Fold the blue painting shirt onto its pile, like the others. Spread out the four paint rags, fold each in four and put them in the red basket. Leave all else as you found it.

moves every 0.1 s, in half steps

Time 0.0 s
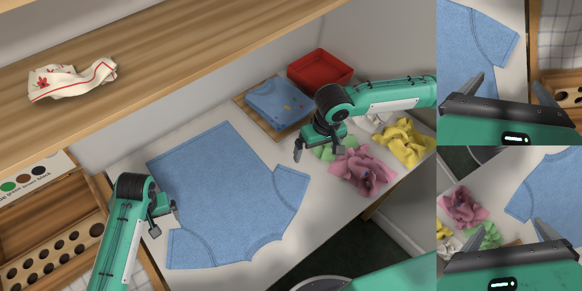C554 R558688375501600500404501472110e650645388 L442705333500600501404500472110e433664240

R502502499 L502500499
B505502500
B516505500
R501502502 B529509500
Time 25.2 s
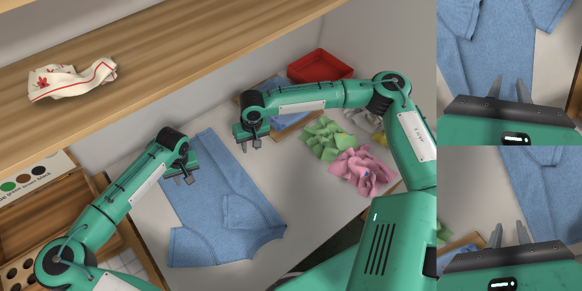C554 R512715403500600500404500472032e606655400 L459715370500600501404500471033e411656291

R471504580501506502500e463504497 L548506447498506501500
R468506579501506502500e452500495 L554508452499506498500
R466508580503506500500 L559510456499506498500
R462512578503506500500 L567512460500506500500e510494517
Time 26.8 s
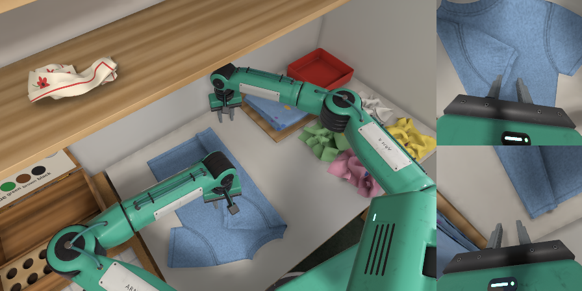C554 R491719438500600500402500480032e575662394 L488720351500600500402500480033e414657297

L499502498 B504506541
B505508555
B505509565
B505510568
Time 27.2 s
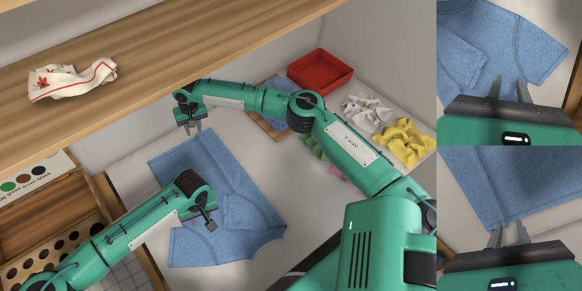C554 R462720426500600500406500466032e551662394 L472720340500600500406500466033e407657274

B505510566
B505509559
B504507549
B503504534
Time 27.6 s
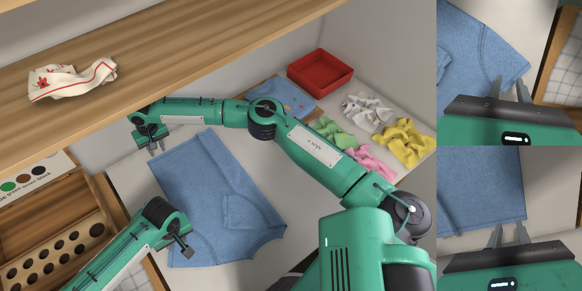C554 R428720403501600500414501449032e523662389 L454720320501600500414501449033e402657246

B501502517
hold
hold
hold
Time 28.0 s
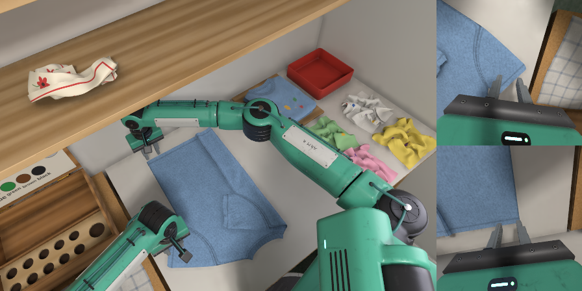C554 R426719401500600500415500447032e519662388 L453720319500600500415500447033e402657241

hold
hold
hold
R503504500 L502506499
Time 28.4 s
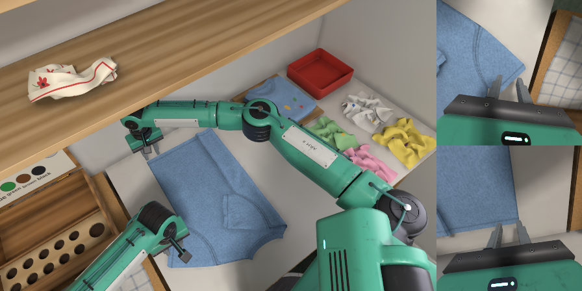C554 R426720401500600500415500447032e519662388 L453720319500600500415500447033e402657241

R502510499 L502510499
R500518497 L502516499
R502522499 L502520499
R502524499500502500500 L500524497
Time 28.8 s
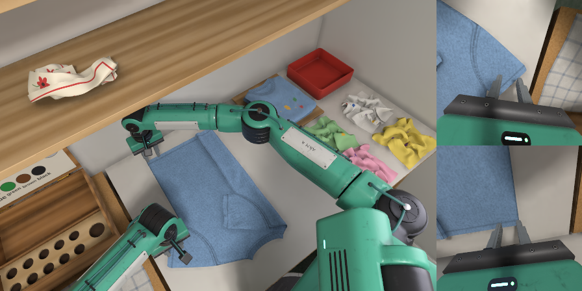C554 R426723401500600500415500447032e518664388 L453723319500600500415500447033e402658241

R502524499 L500526497500502500500
R502526499 L500528497
R502526499 L502526499
R502526499 L500524500500500503500
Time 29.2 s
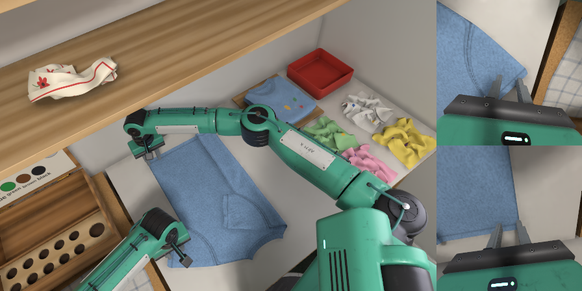C554 R425729401500600500415500448032e518667387 L452729318500600500414500448033e402661241

R502522499 L502522499
R504518499 L503518500
R504514499 L503514500
hold
